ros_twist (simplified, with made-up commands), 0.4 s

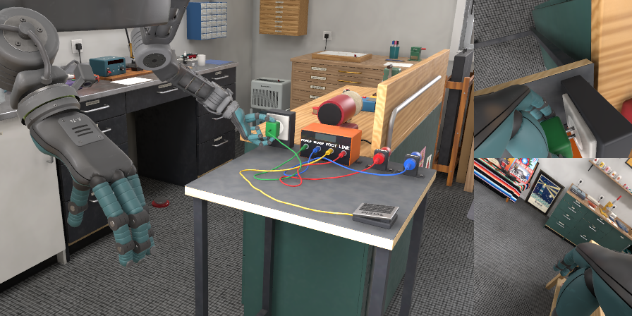R 359 -289 248, 0 0 -100, 100 0 0, 96, tips 15 -12 123, 21 106 124, 4 106 125, -13 107 122. L -33 730 75, 90 44 -1, 1 0 100, 44, tips 14 -18 124, 23 -76 126, 6 -76 125, -10 -42 56. Base. Camera 760 -609 508, -54 78 -33, 82 58 1

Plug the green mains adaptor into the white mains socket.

right_twist: {linear: {x: 0.000, y: 0.000, z: 0.000}, angular: {x: 0.00, y: 0.00, z: 0.00}}
right_gripper: {position: 0.096}
right_thumb: {thumb_x: 0.000, thumb_y: 0.000, thumb_z: 0.000}
right_index: {index_x: 0.000, index_y: 0.000, index_z: 0.000}
right_middle: {middle_x: 0.000, middle_y: 0.000, middle_z: 0.000}
right_ring: {ring_x: 0.000, ring_y: 0.000, ring_z: 0.000}
left_twist: {linear: {x: -0.005, y: 0.036, z: 0.012}, angular: {x: -0.06, y: -0.01, z: 0.01}}
left_gripper: {position: 0.028}
left_thumb: {thumb_x: 0.011, thumb_y: -0.049, thumb_z: -0.042}
left_index: {index_x: -0.004, index_y: 0.026, index_z: -0.012}
left_middle: {middle_x: -0.002, middle_y: 0.024, middle_z: -0.015}
left_ring: {ring_x: 0.000, ring_y: -0.002, ring_z: -0.002}
cmd_vel: {linear: {x: 0.000, y: 0.000}, angular: {z: 0.000}}
